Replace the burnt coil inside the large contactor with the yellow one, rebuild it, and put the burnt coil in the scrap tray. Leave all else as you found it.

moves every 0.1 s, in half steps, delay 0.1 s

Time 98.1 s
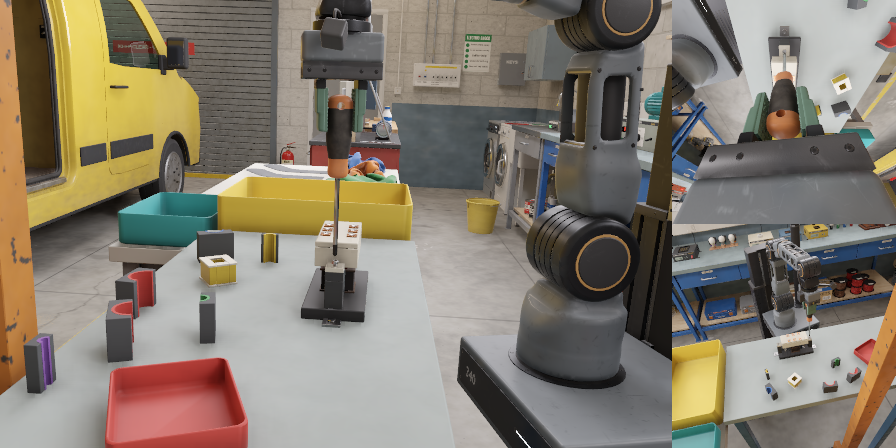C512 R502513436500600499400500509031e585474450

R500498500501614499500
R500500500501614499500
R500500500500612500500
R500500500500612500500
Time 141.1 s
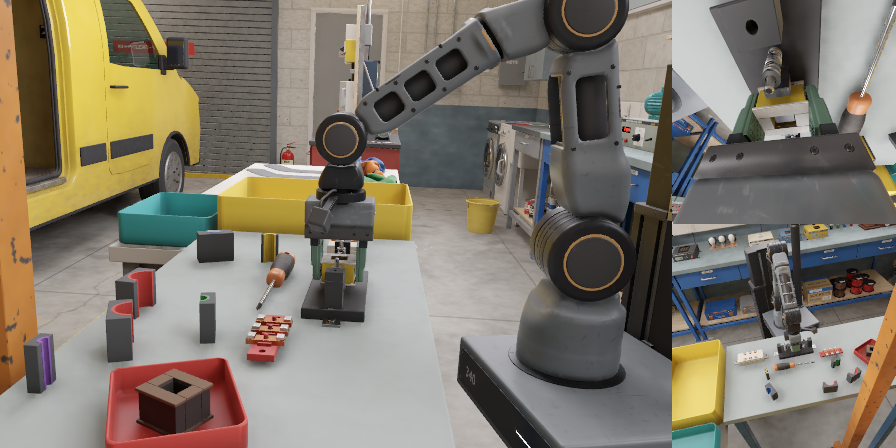C512 R504567456500600500400500507049e577474451

hold
R500502500
hold
hold
R500502500500500500523
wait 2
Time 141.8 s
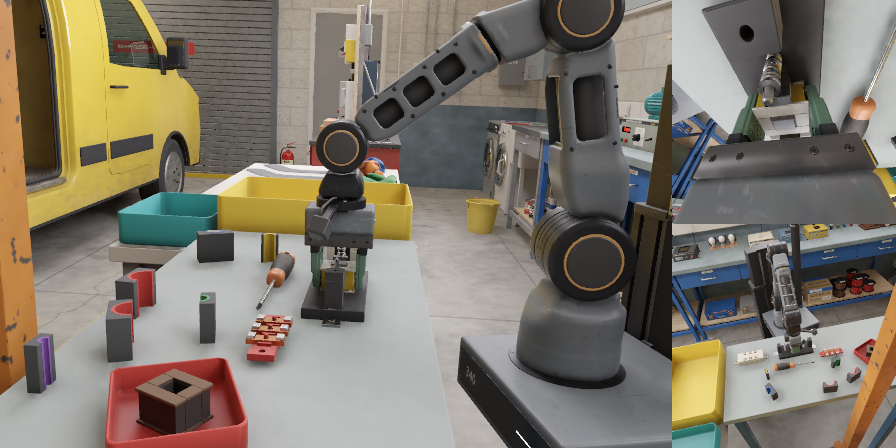C512 R504569456500600501400500507049e576475451

hold
hold
hold
hold
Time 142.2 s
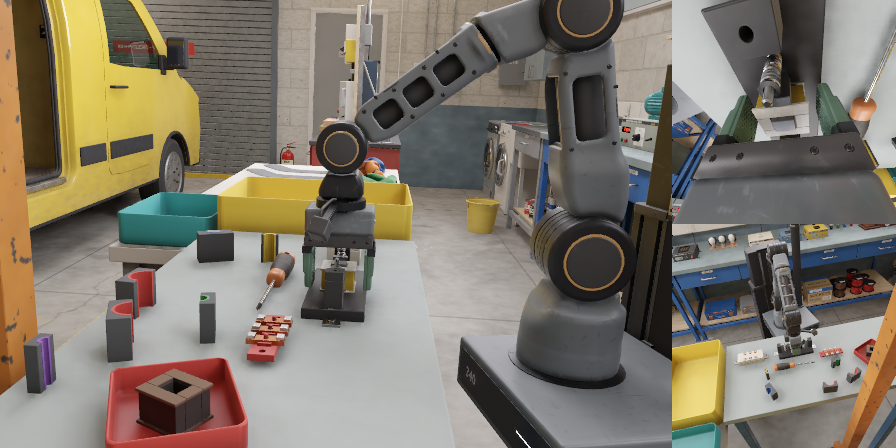C512 R504569456500600500400500507072e576475451

hold
R500494500
R500484500
R500466500
R500446500
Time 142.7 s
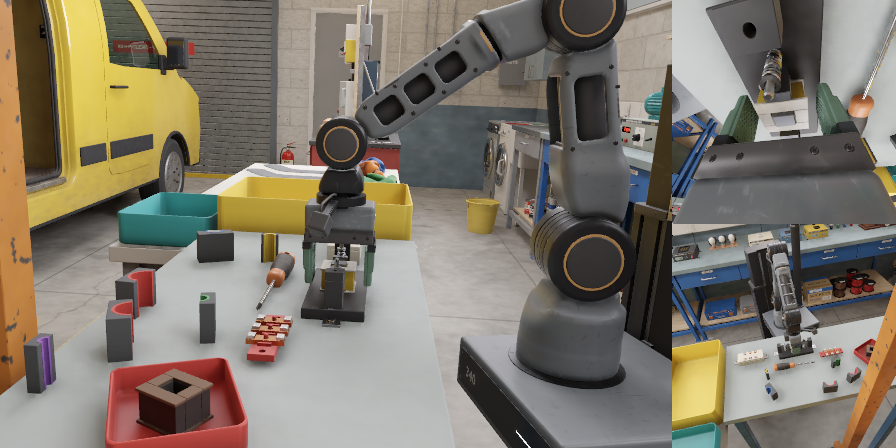C512 R504567456500600500400500507072e576474451

R497430497
R497420494
R493430479
R486454458
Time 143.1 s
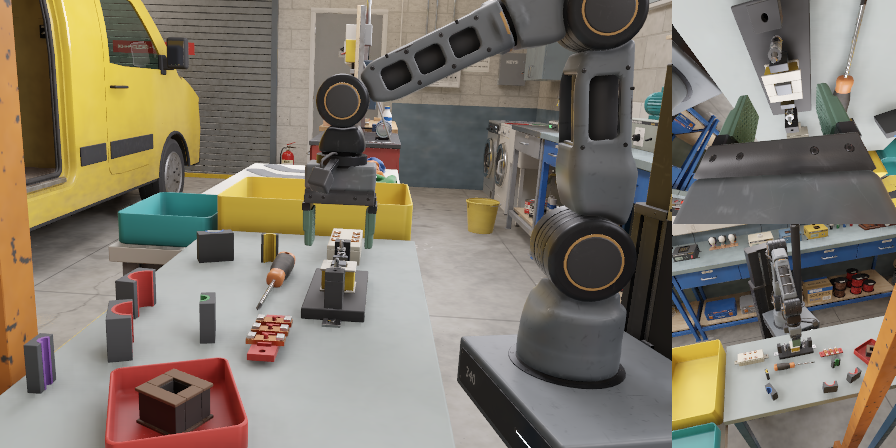C512 R504552455500600500400500507072e583474450

R476480434
R467498414
R464508403
R463510398
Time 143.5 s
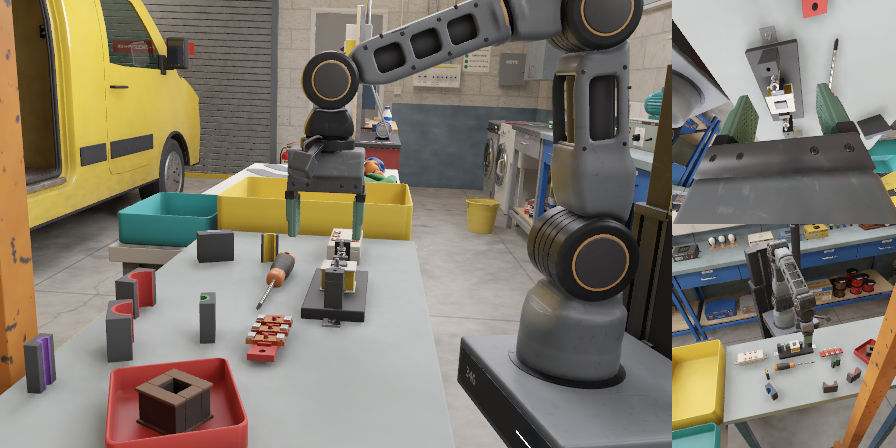C512 R498548440500600501400500507072e580474449

R463510398
R461510397
R463510398
R464510400
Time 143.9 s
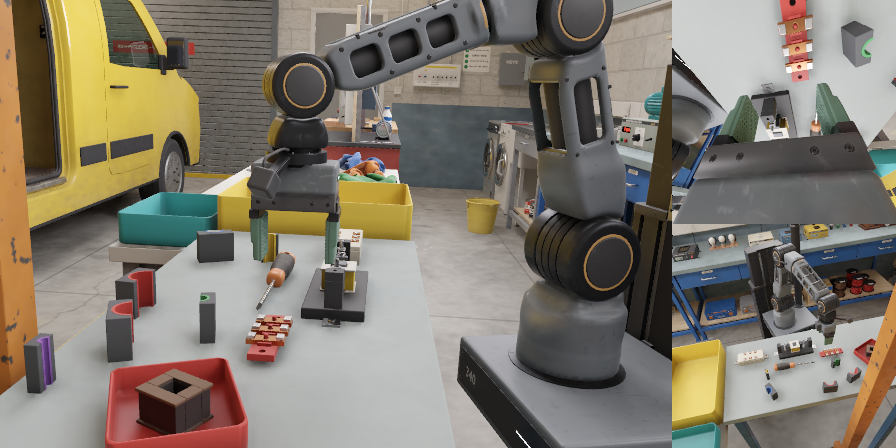C512 R489550415500600501400500507072e566477442

R469518412
R476532434
R484538459
R491536480
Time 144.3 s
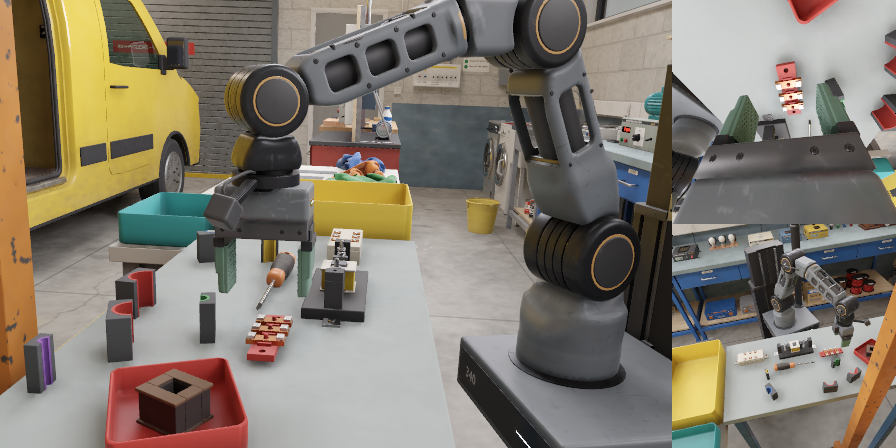C512 R483556401500600500400500507072e557481435

R497526494
hold
hold
hold
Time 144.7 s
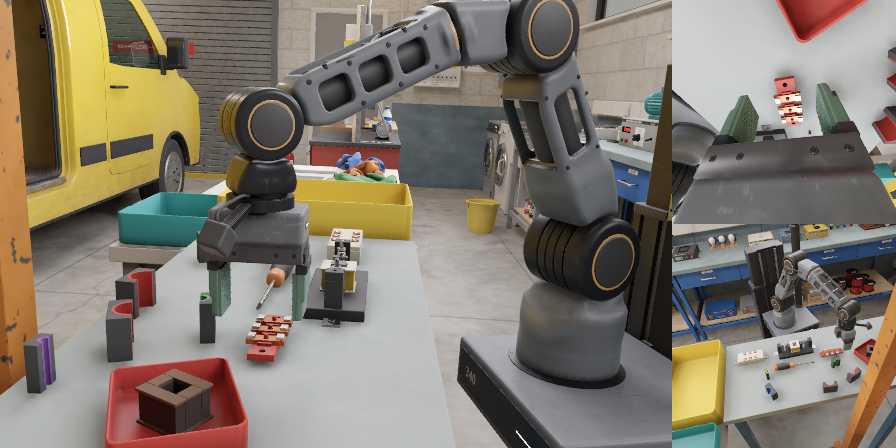C512 R483559400500600500400500507072e555482434

R500514503500498500492
R501532501
R501554501500500500500
R500566500
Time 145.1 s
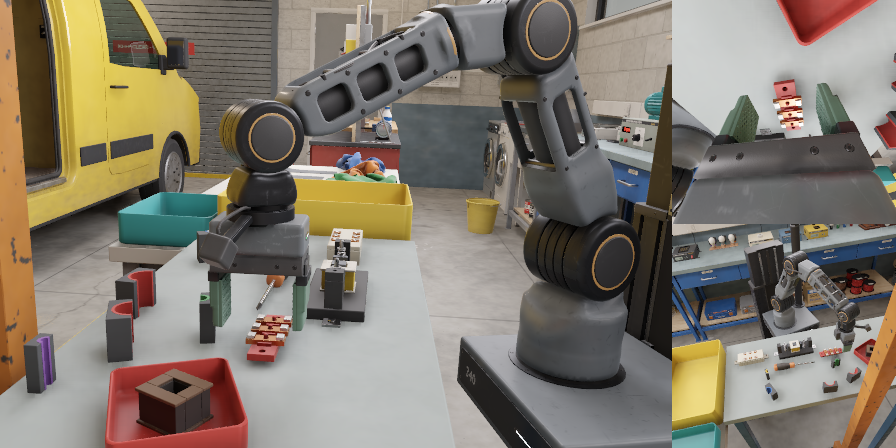C512 R483563400500600500400500506072e555483434

R500556500
R500538500500500500492
R500518500
hold
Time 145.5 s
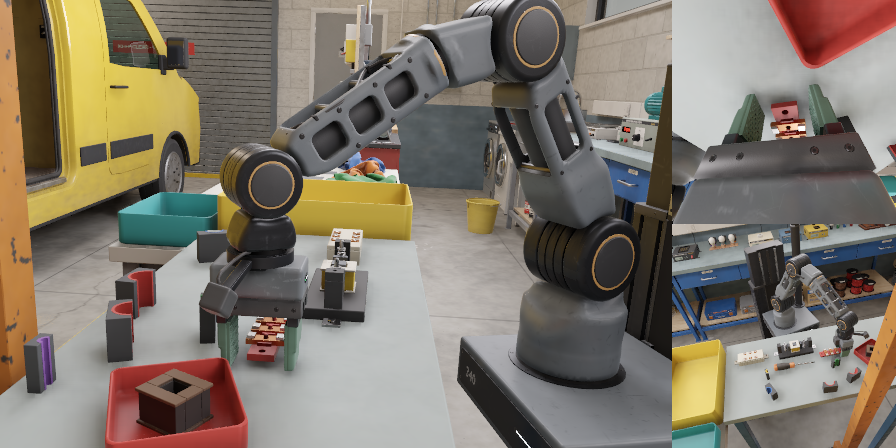C512 R483574400500600500400500506056e551485432

hold
R500500500500500500460
R500500500500500500460
R500500500500500500460
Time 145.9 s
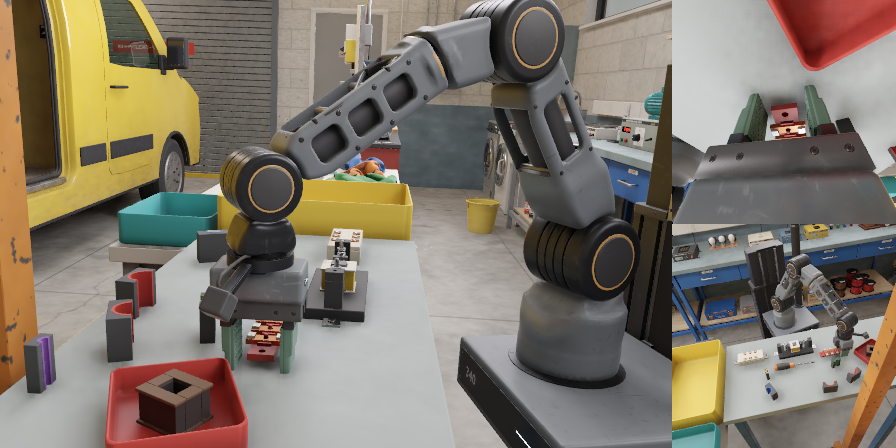C512 R483574400500600500400500506039e551485432

R500500500500500500461
hold
hold
R500498500
R500492500
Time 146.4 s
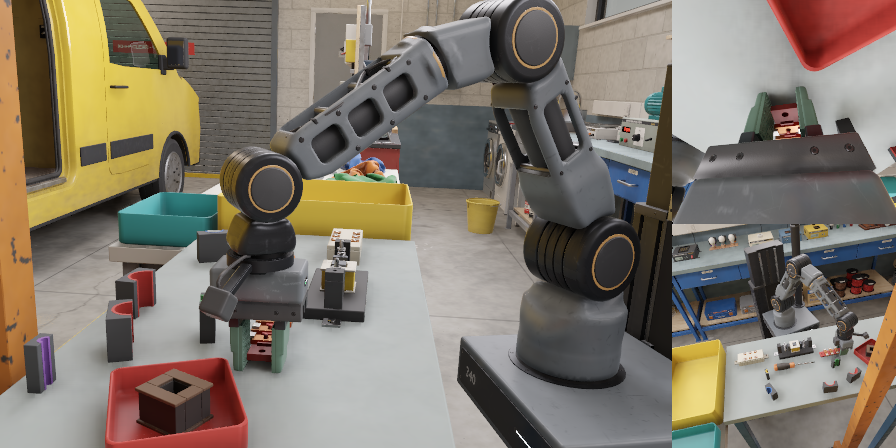C512 R483574400500600500400500506030e551485432

R500480500
R501464501
R501448501
R499428501
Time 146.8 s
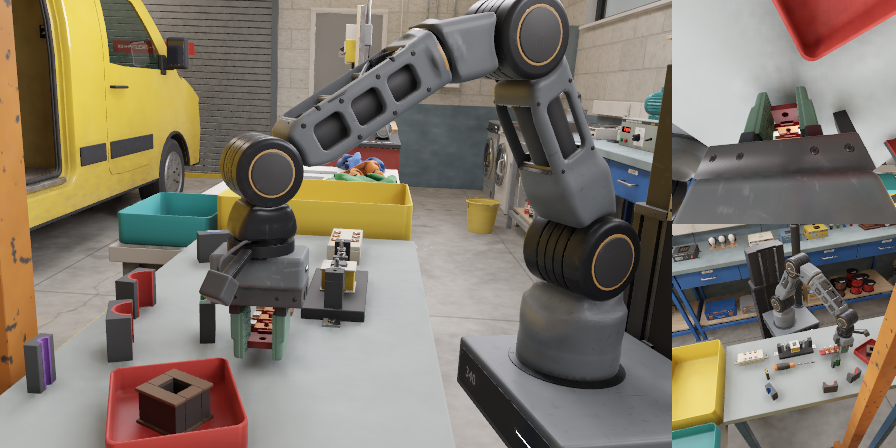C512 R483569400500600500400500506030e552484433

R500416503
R506420514
R514434528
R521454547500500500500
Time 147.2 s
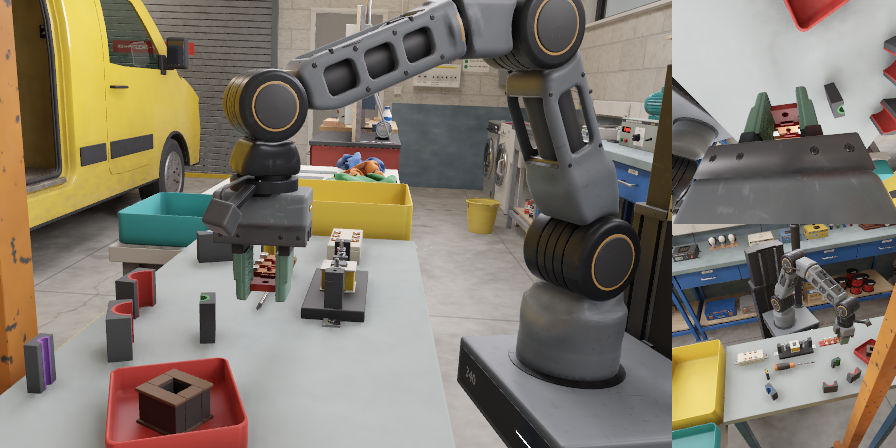C512 R485552403500600500400500506030e559480437

R530472564
R537486582
R543494593
R546498599
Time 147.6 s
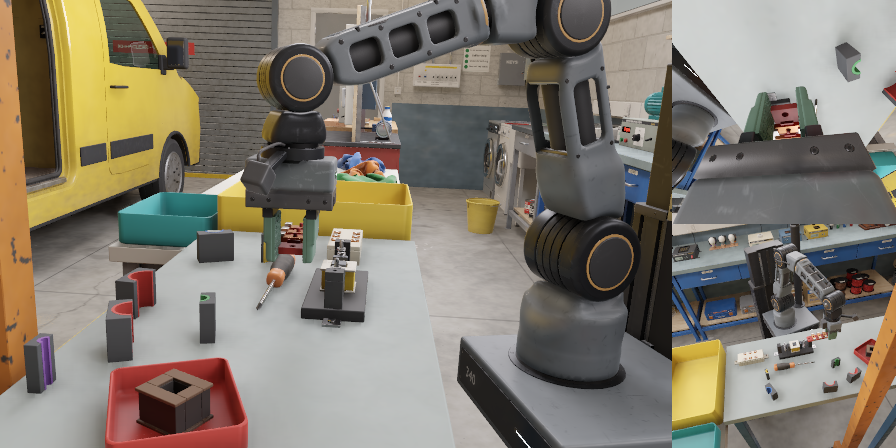C512 R491548417500600499400500506030e567477442

R543500596
R539502586
R531504571
R524514549
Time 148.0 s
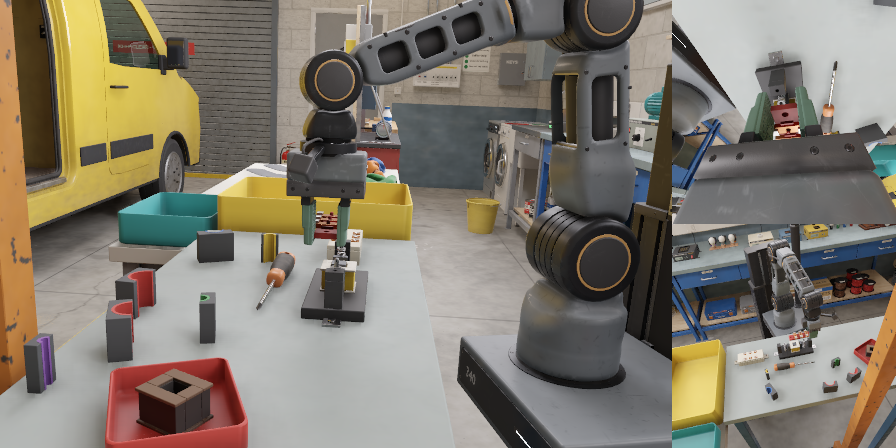C512 R501548437500600499400500506030e581474449

R516526532
R507528516
R501522507
hold
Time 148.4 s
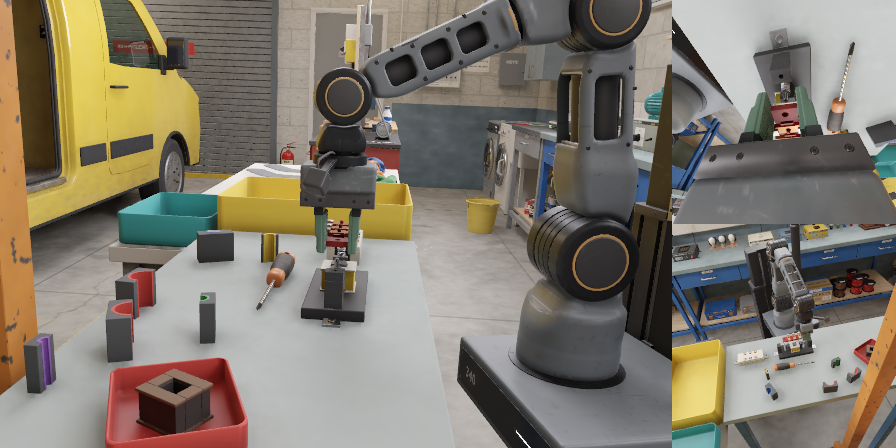C512 R503553442500600500400500506030e582474449

R500502500
hold
hold
R499508501
R499516501
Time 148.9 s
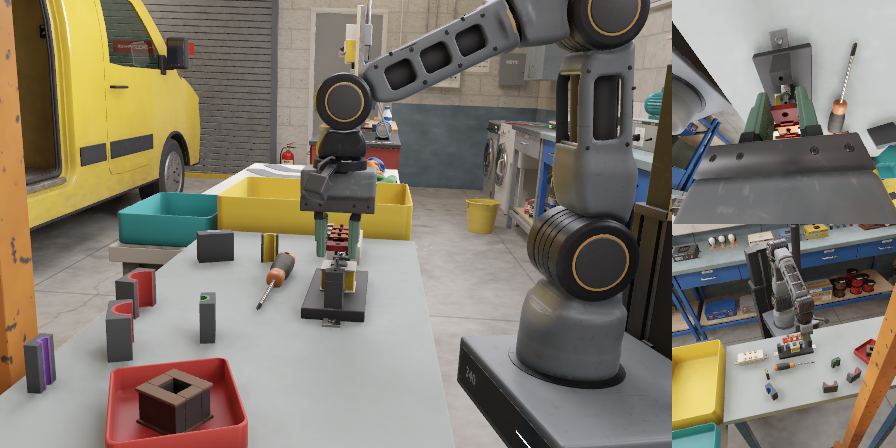C512 R503554442500600500400500506030e582474449

R499518501
R500516500
hold
hold
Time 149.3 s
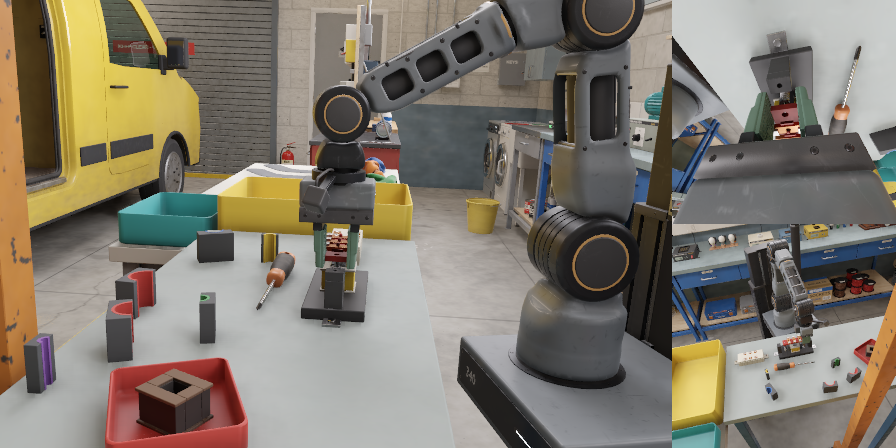C512 R503558442500600500400500506030e580474449

hold
R500502500
R499506501
R500510500
R501508501
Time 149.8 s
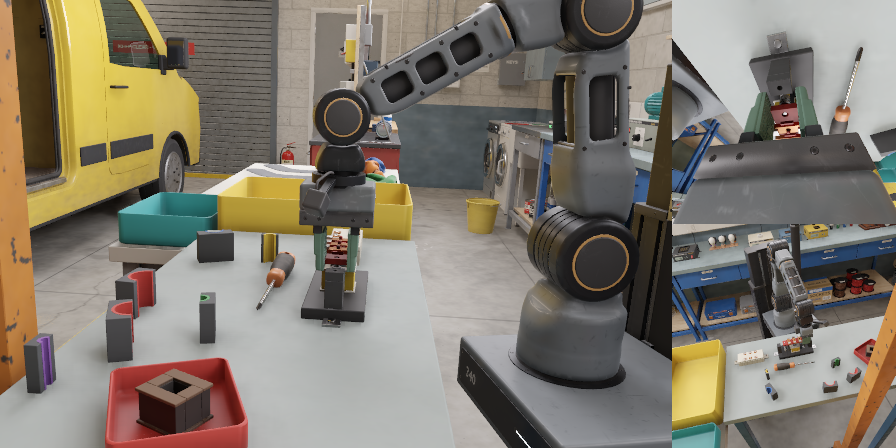C512 R503559442500600500400500506030e580474449

hold
R500500500
hold
hold
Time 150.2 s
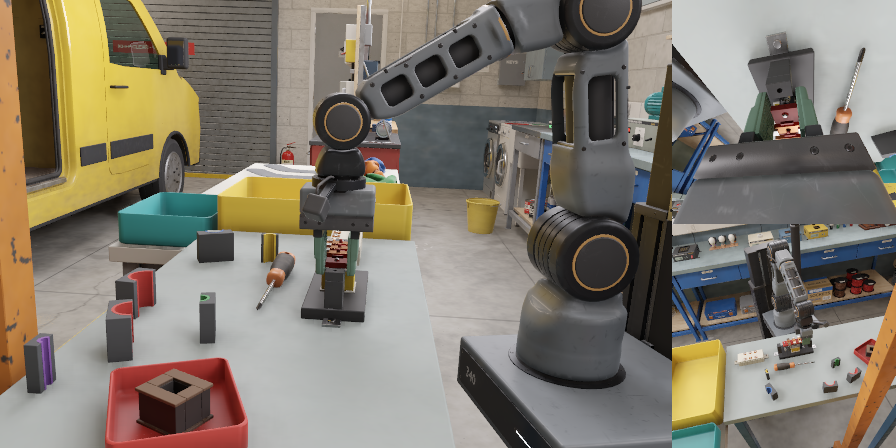C512 R503560442500600500400500506030e579474449

R500500500500500500540
R500500500500500500540
R500500500500500500540
R500500500500500500540
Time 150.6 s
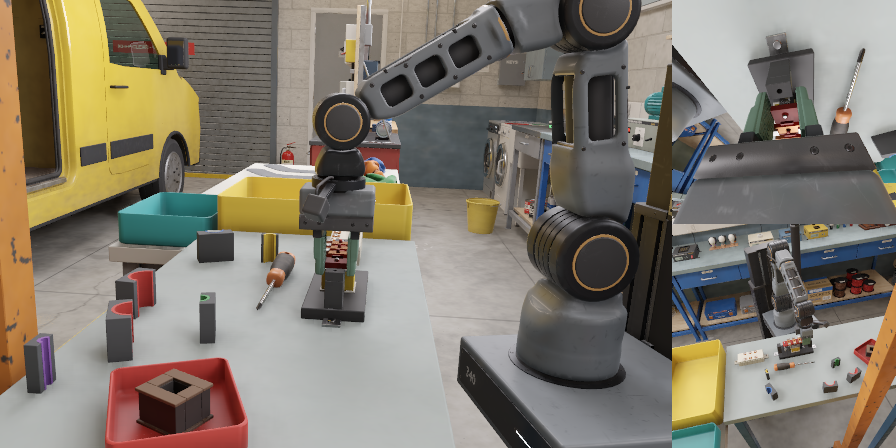C512 R503560442500600500400500506035e579474449

R500500500500500500533
hold
hold
hold
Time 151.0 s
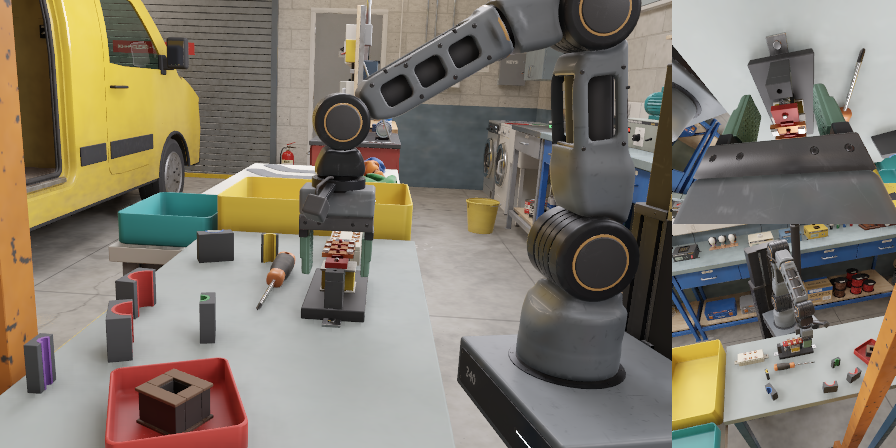C512 R503560442500600500400500506071e579474449

hold
R500492500
R500480500
R500460500
R500446503
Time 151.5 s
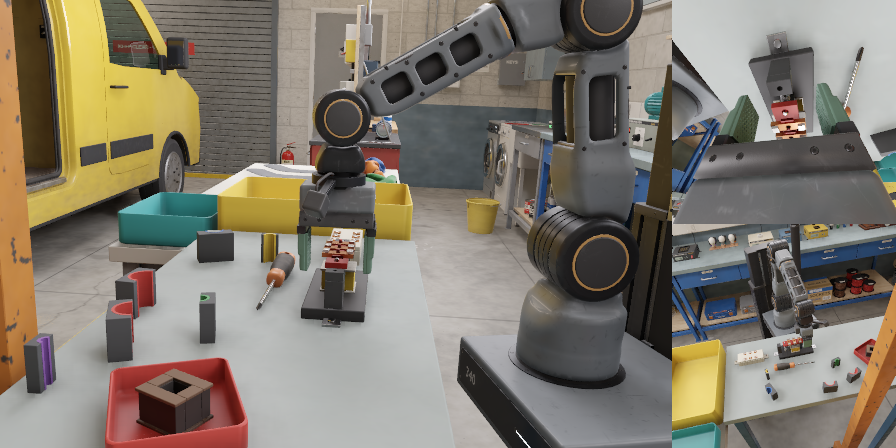C512 R503558442500600500400500506072e580474449

R500444514
R502454530
R502474552
R503494576
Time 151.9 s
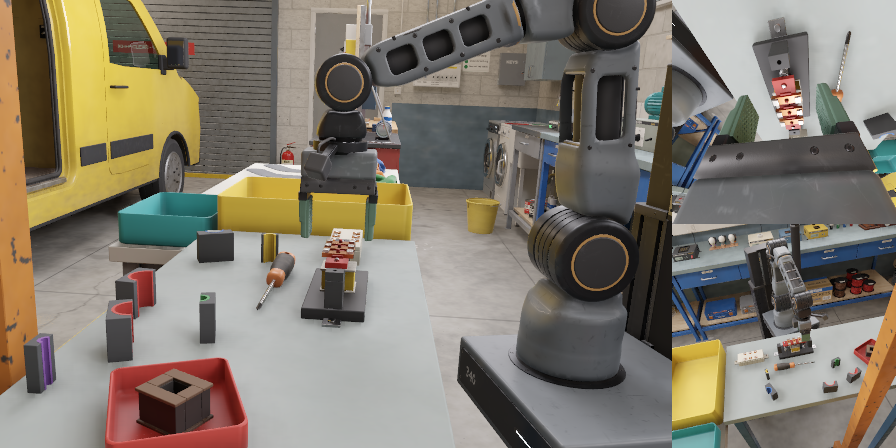C512 R503547445500600500400500506072e584474450

R503504593
R503508599500500500500
R505510603
R505510603500500500500
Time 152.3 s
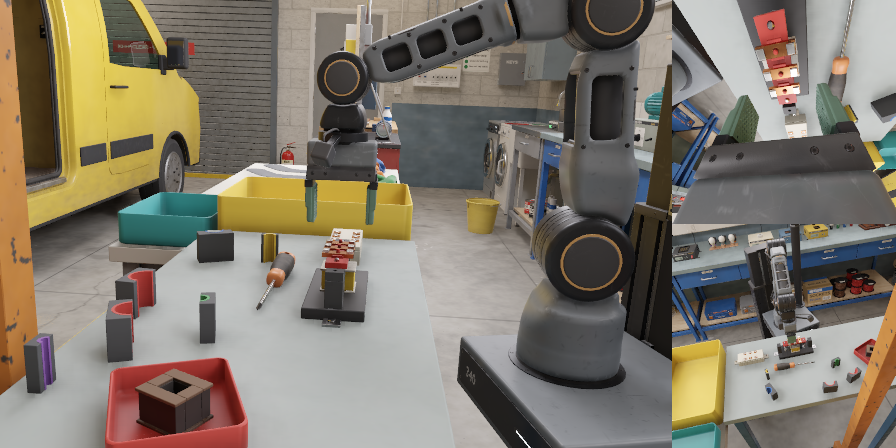C512 R504547463500600500400500506072e584474450

R503510605
R503510605
R503510605
R505510603
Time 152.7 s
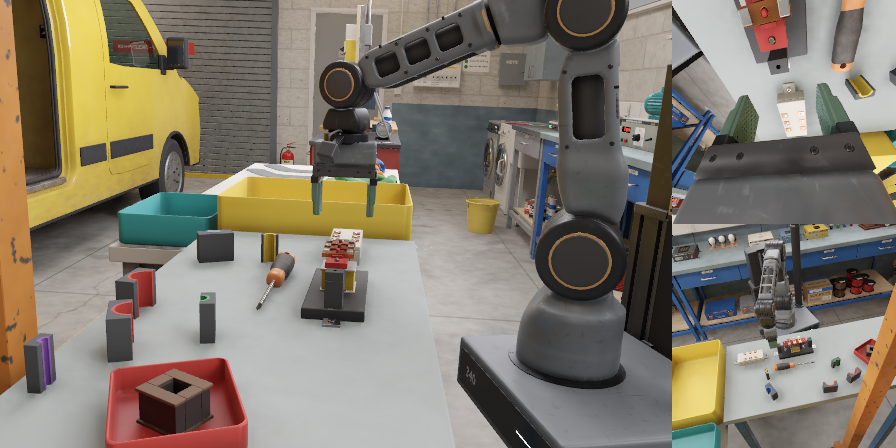C512 R505549485500600499400500506072e579474453

R503510602
R503514596
R503526576
R502538552
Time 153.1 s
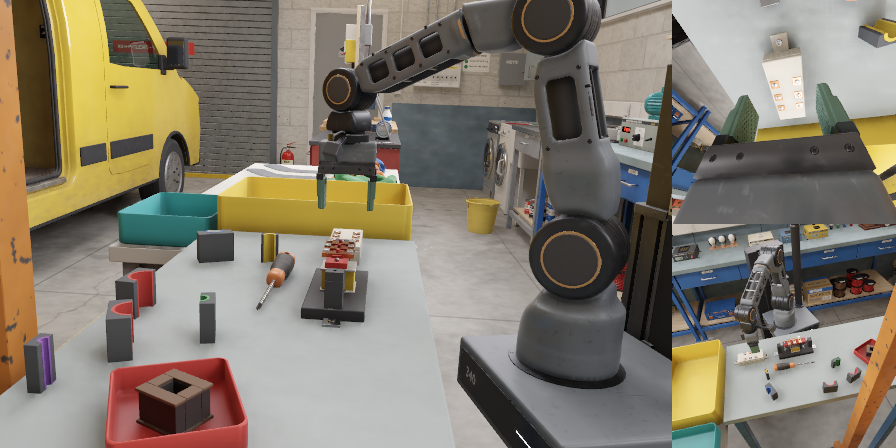C512 R507551506500600499400500506072e573476460

R500538525
R499530510
R500516500
hold
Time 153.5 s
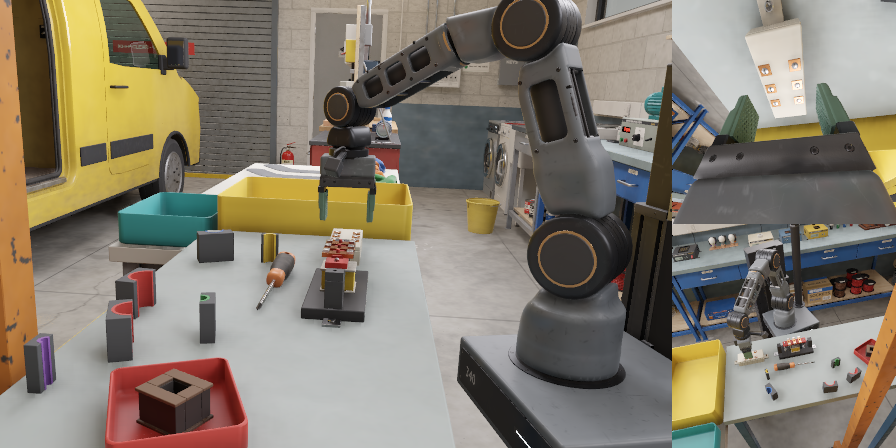C512 R507558514500600500400500506072e569477465

R500500500
hold
R500502500500500500504
R500514500
R500528500
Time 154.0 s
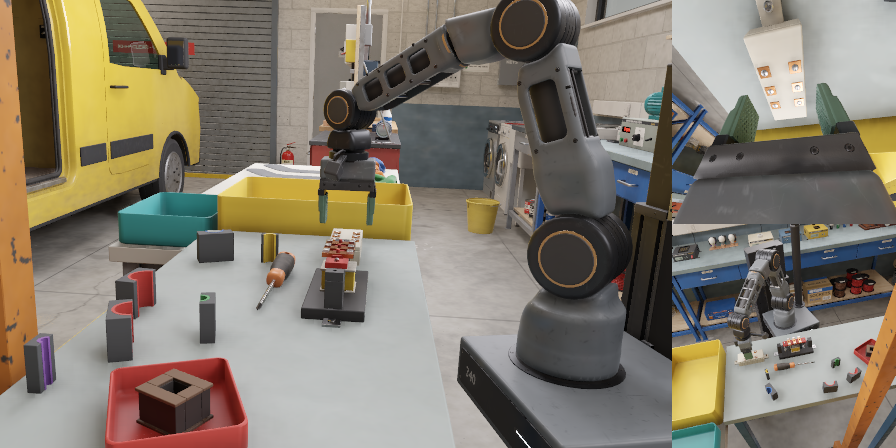C512 R507559514500600500400500506072e568478465

R500550500
R501562499
R501554499
R500536500
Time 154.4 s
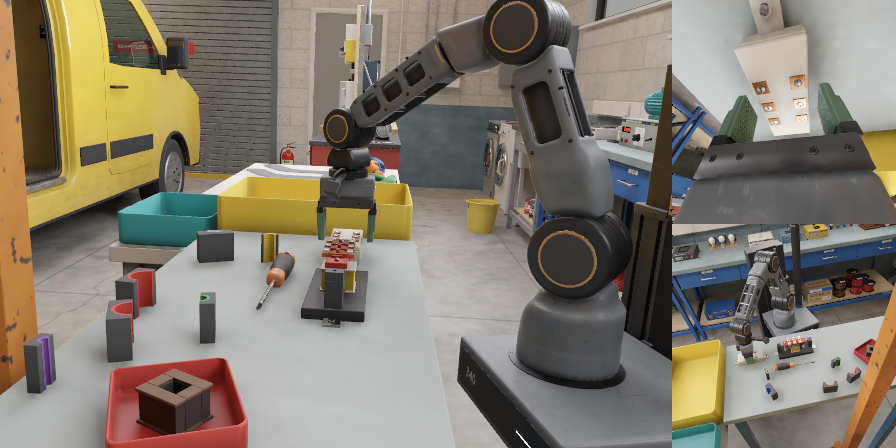C512 R507569514500600500400500506076e565479467

R500518500
hold
hold
hold
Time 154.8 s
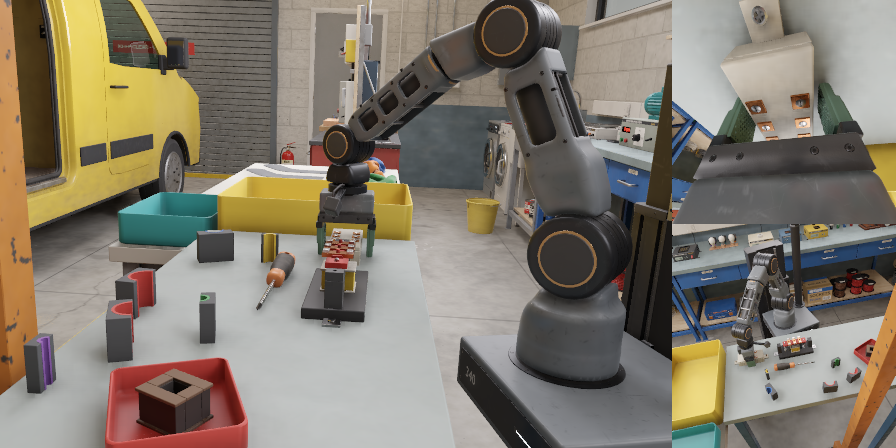C512 R507574514500600500400500506076e564480469

R500500500500500500460
R500500500500500500460
R500500500500500500460
hold
R500500500500500500460
R500500500500500500460
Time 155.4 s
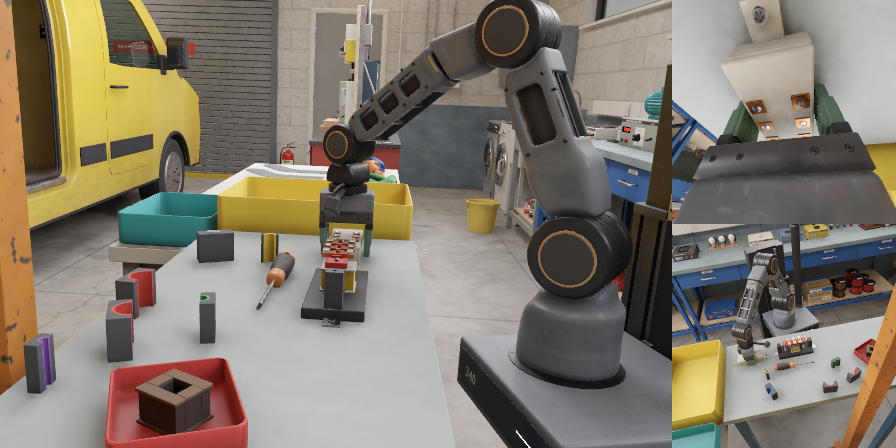C512 R507574514500600500400500506061e564480469

R500500500500500500490
R500500500500500500490
R500494500500500500490
R500484500
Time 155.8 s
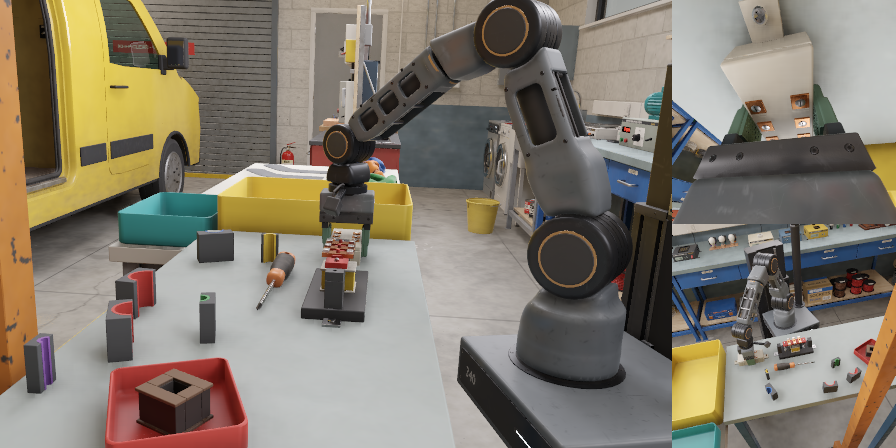C512 R507574514500600500400500506057e564480469

R500466500
R500448500
R499424499
R499404496
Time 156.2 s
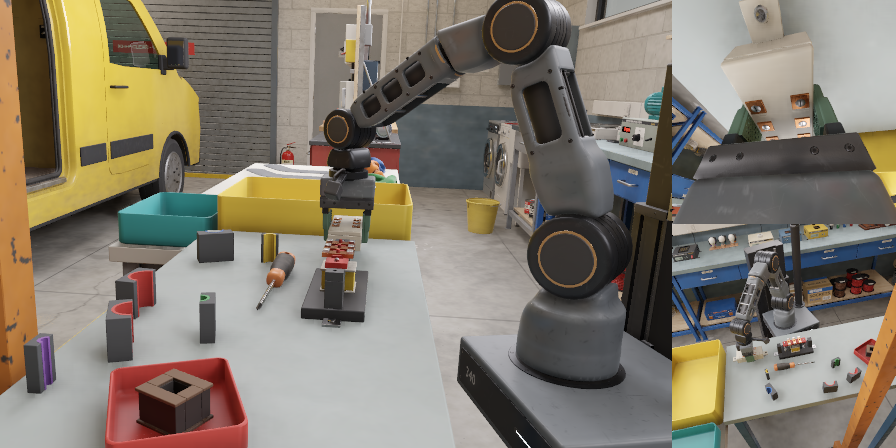C512 R507563513500600500400500506057e567478465

R499402484
R498420465
R497444438
R497468412
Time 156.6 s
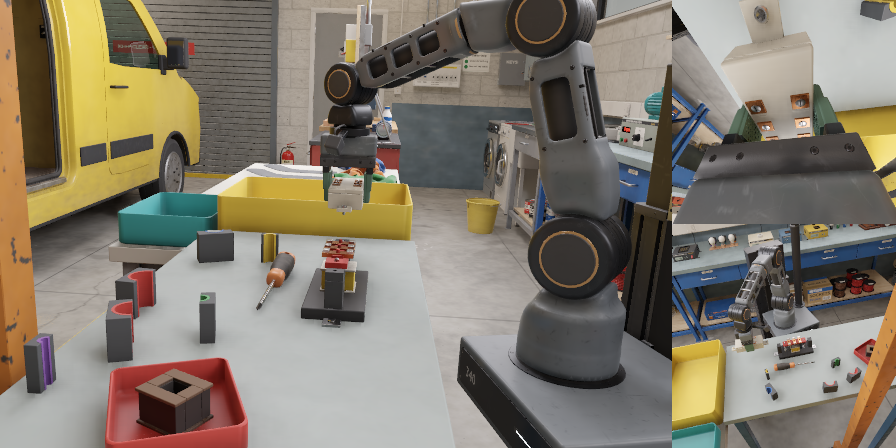C512 R507547508500600500400500506057e572476461

R497486395
R495496391
R495500391
R495502391
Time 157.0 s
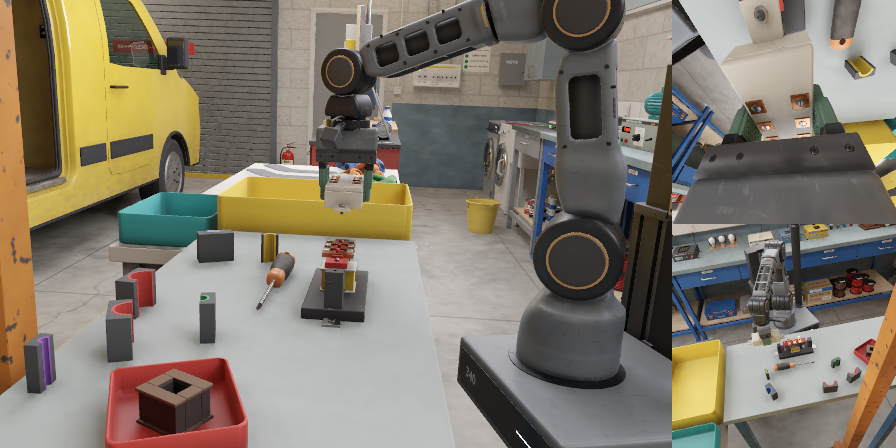C512 R506544486500600501400500506057e580474453

R495500391
R495500394
R497508410
R497522432
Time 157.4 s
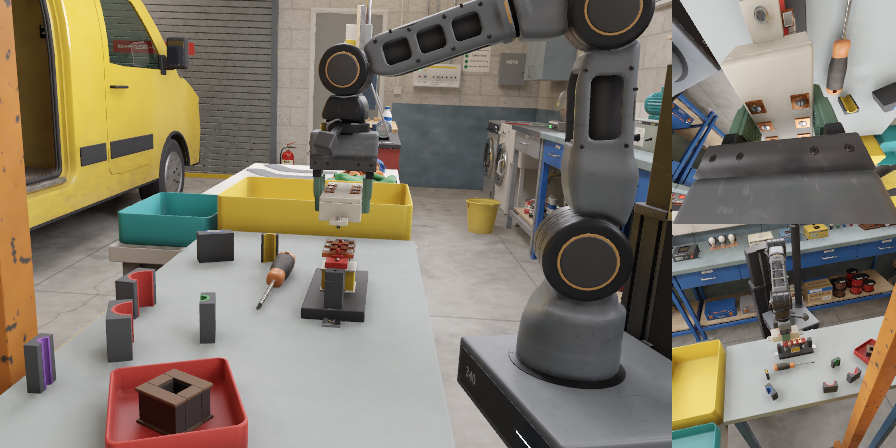C512 R504544462500600500400500506057e586474450

R497530458
R499532479
R500524494
R500510500
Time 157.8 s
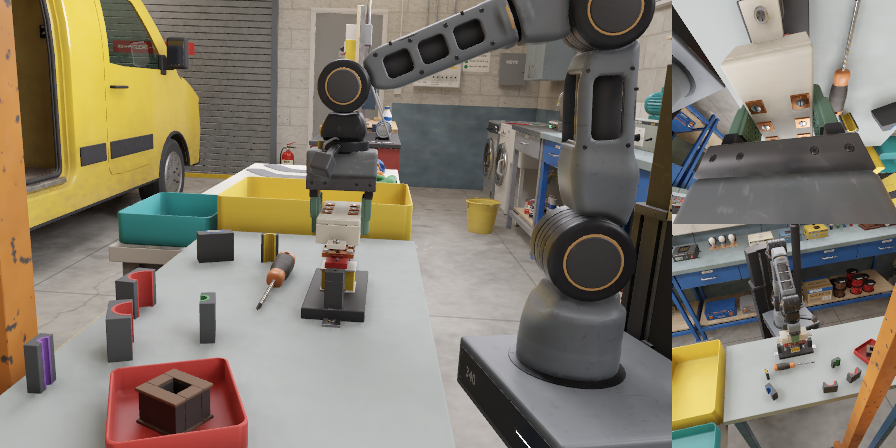C512 R504550456500600500400500506057e584474450

hold
hold
R500506500
R499514501
R499522501
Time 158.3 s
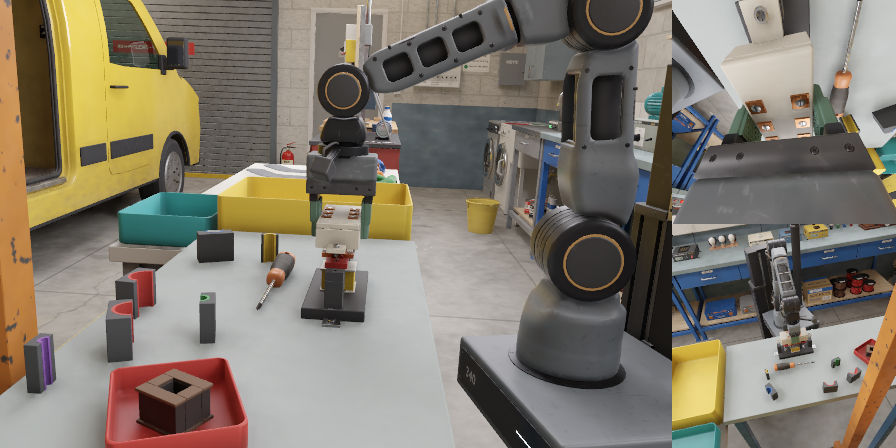C512 R504551456500600500400500506057e584474450

R500528500
R500524500501500501500
R500518500
hold
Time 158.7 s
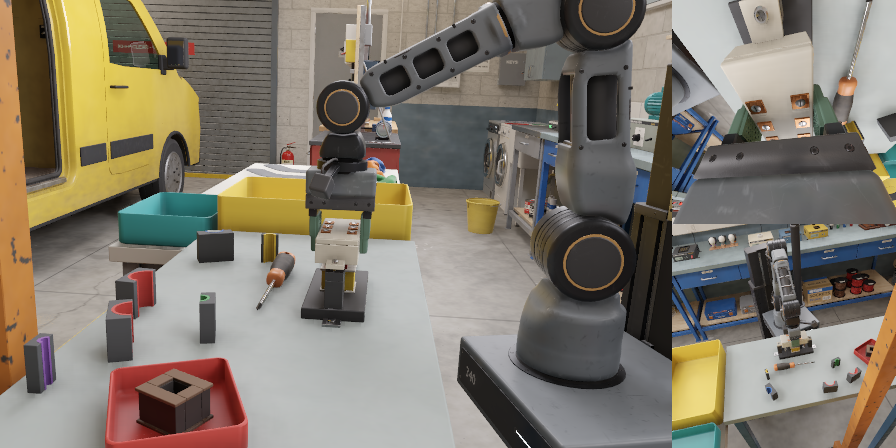C512 R504557456500600500400500506057e582474450

R500504500
hold
hold
R500504500500500500515
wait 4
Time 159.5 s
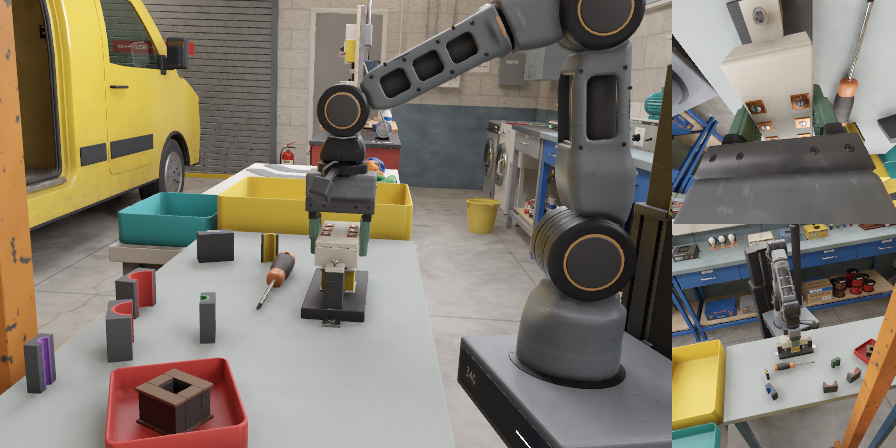C512 R504557456500600500400500506057e582474450

R500502500
hold
hold
R500494500
R500486500
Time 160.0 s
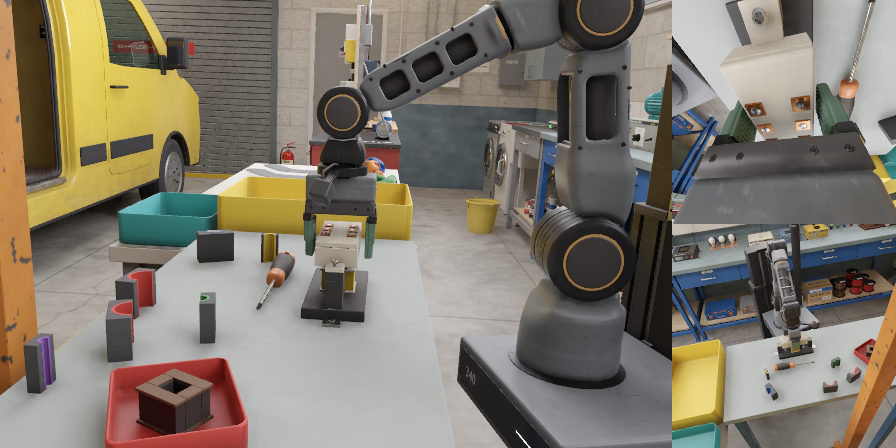C512 R504558456500600500400500506072e582474450

R500470500
R500450500
R496440504
R490440510
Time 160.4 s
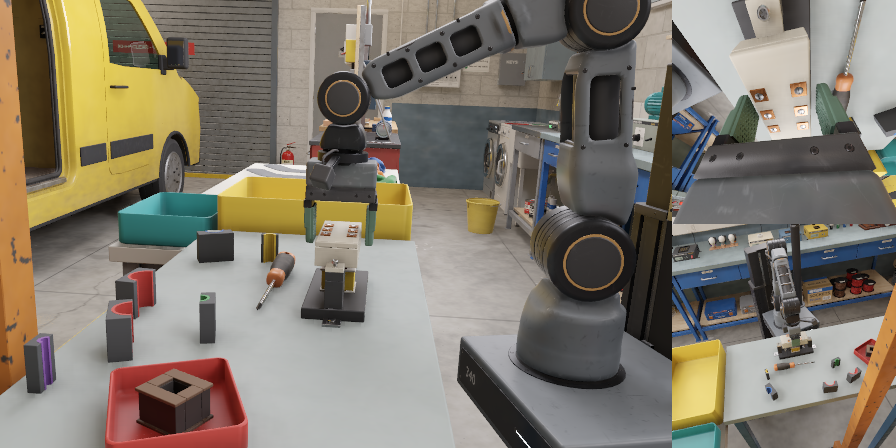C512 R504550456499600500400499506072e585474450

R477456523
R462480541
R446504557501502499500
R435516568
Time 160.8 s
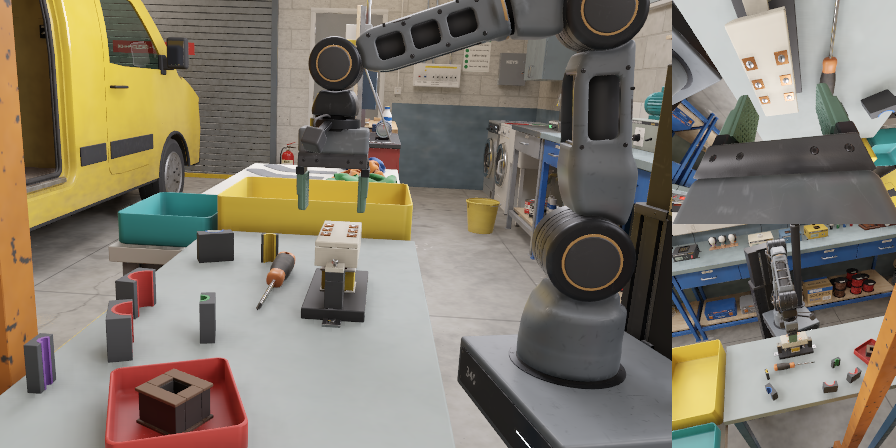C512 R499542461499600500400499506072e582474451

R432524571
R435532571
R446544557500502503500
R463558540
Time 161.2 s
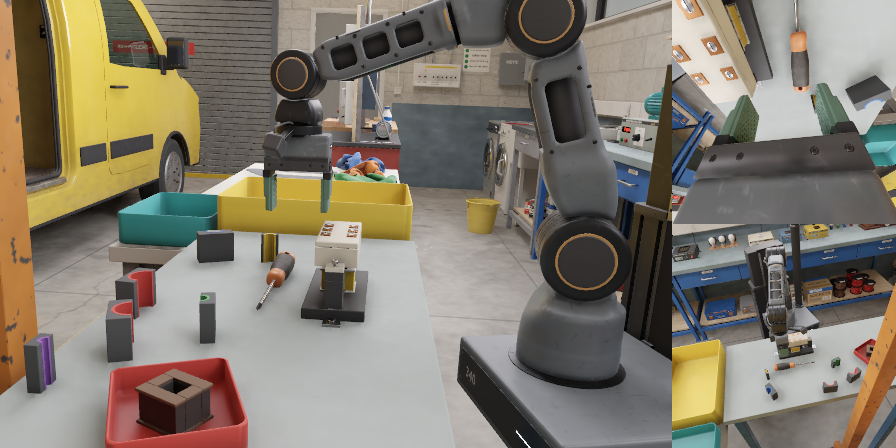C512 R486547476501600500400501507072e566477455

R479558521
R492544509
R499526501500500500500
hold
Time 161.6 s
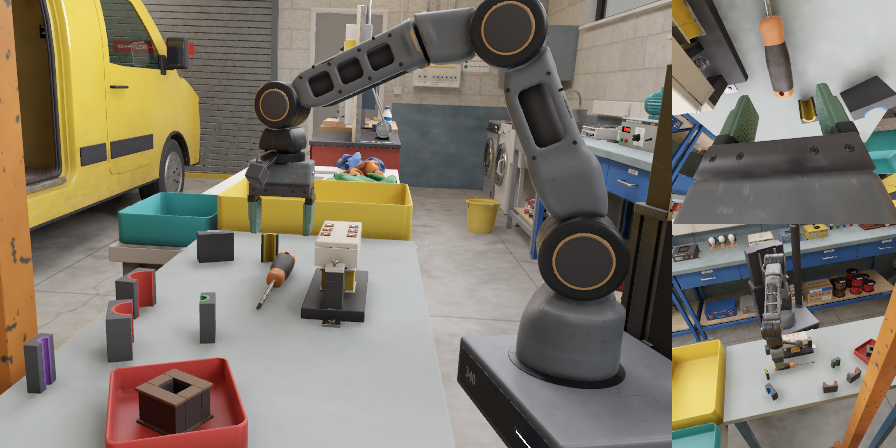C512 R481558481500600500400500508072e558480459

hold
hold
R503514500500502500484
R506530503
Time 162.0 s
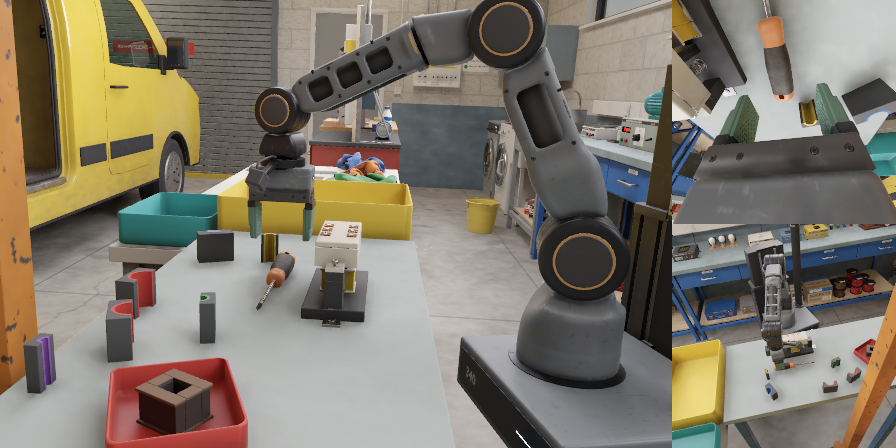C512 R481559481500600500400500508072e557480459

R504552504500502500500
R503564503
R501556501
R501536499
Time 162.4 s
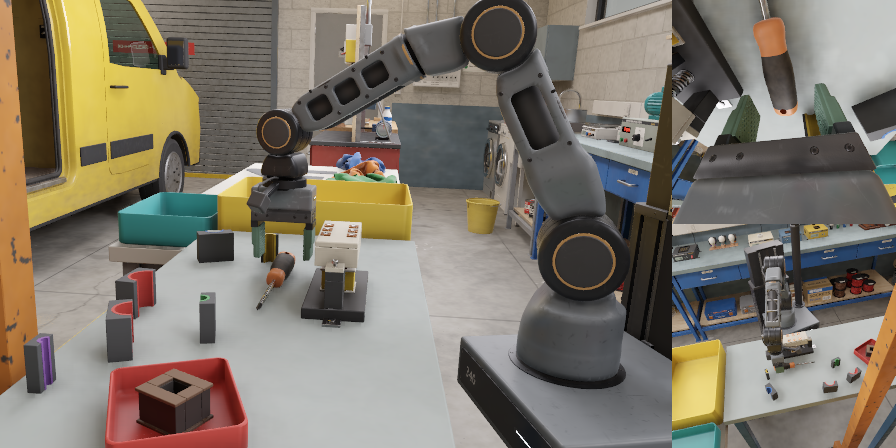C512 R481569482500600500400500509064e554482460

R500516500
R500506500
hold
hold
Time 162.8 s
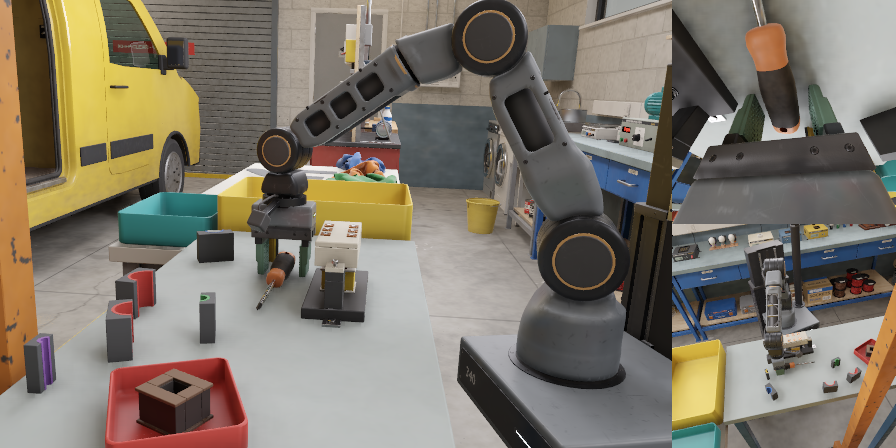C512 R482574482500600500400500509056e552483460

R500500500501500499460
R500500500501500499460
R500500500500500500460
hold
hold
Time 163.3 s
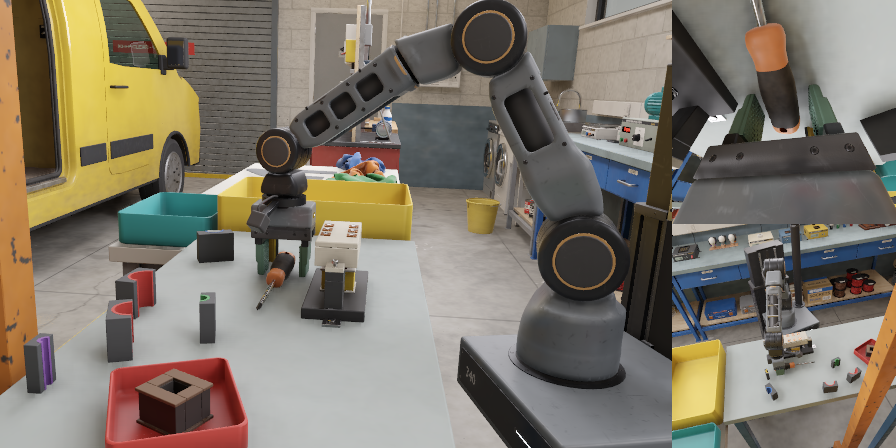C512 R482574482500600500400500509056e552483460

R499500499500500500460
R499500499500500500460
R500500500
hold
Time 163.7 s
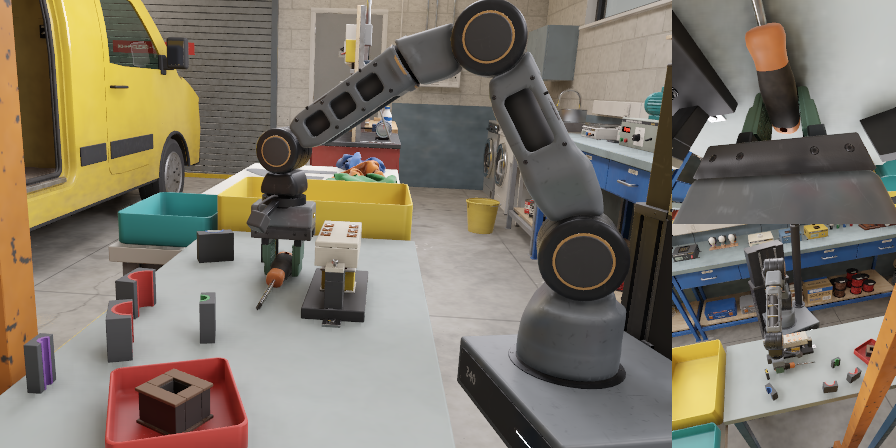C512 R482574482500600500400500509033e552483460

hold
R500494500
R500482500
R500458500503500500500
R500434500506500500500
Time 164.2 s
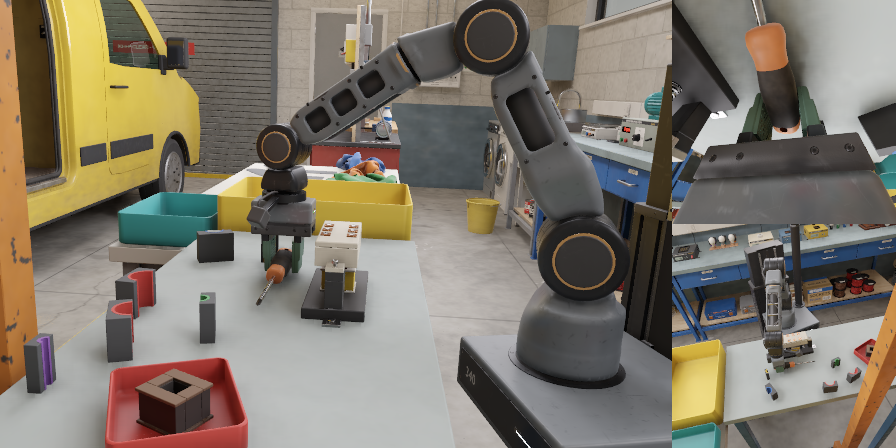C512 R482570482500600501400500509033e554482460

R501414504511500500500
R503402514516500499500
R507406532521500499500
R514422554528500497500
